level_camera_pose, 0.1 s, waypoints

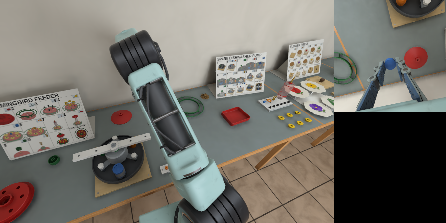R -155 513 631, 0 100 0, -94 0 -33, 31. Base. Camera 727, 0 71 70, 100 0 0
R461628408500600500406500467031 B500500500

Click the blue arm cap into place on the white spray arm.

R461628408500600499405500468000 B498501500
